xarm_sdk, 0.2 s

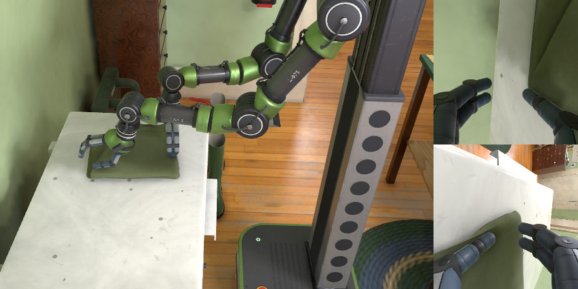R 499 65 890, -9 80 -59, -7 58 81, 32, tips 0 -23 145, 12 25 146, -12 25 146. L 747 148 919, 81 2 -59, -59 -1 -81, 43, tips 0 32 146, 12 -28 147, -12 -28 147. Base. Camera 392 1362 1929, -2 -79 -61, -100 0 4
right.set_servo_cartesian([498.9, 64.5, 889.7, 126.0, 0.1, -173.6])
right.set_gripper_position(214)
right.move_thumb(0.0, -23.4, 144.8)
right.move_index(11.5, 25.5, 146.4)
right.move_middle(-11.5, 25.3, 146.2)
left.set_servo_cartesian([746.6, 148.2, 919.5, -126.2, -0.1, -88.7])
left.set_gripper_position(291)
left.move_thumb(0.0, 32.4, 146.0)
left.move_index(11.5, -27.9, 146.6)
left.move_middle(-11.5, -27.7, 146.9)
base.move(0.0, 0.0, 0.0)

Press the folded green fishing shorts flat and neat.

right.set_servo_cartesian([498.4, 64.0, 886.1, 126.1, 0.0, -173.7])
right.set_gripper_position(234)
right.move_thumb(0.0, -26.2, 145.5)
right.move_index(11.5, 25.6, 146.4)
right.move_middle(-11.5, 25.4, 146.2)
left.set_servo_cartesian([743.4, 153.1, 935.6, -126.2, -0.1, -88.7])
left.set_gripper_position(276)
left.move_thumb(0.0, 30.4, 146.0)
left.move_index(11.5, -28.2, 146.5)
left.move_middle(-11.5, -27.6, 146.8)
base.move(-0.1, -0.2, 0.0)
